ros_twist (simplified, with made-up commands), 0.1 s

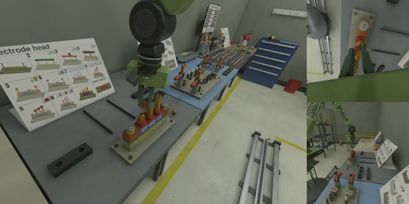R 705 169 169, 0 0 -100, 88 48 0, 19. Base. Camera 460 468 446, 49 -68 -55, -76 -64 12

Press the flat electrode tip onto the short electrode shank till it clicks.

twist: {linear: {x: 0.022, y: -0.004, z: -0.012}, angular: {x: 0.00, y: 0.01, z: -0.27}}
gripper: {position: 0.000}
cmd_vel: {linear: {x: 0.000, y: 0.000}, angular: {z: 0.00}}
